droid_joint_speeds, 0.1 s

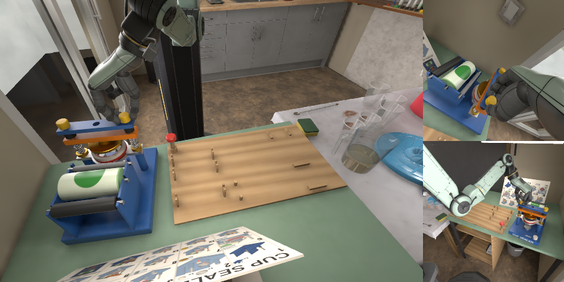R joints 43 17 99 -36 -103 63, 385 -445 1031, 1 0 -100, -49 -87 0, 16, tips 18 37 148, 31 74 149, 8 71 149, -14 52 67. Torso joints 807. Camera 850 -519 1328, -57 44 -69, 62 79 -1

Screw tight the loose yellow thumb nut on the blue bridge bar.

[-0.02, 0.19, -0.27, -0.10, -0.35, 0.59, 0.99, 0.000, 0.000, 0.000, 0.000, 0.000, 0.000, 0.000, 0.000, 0.000, 0.000, 0.000, 0.000, 0.000]
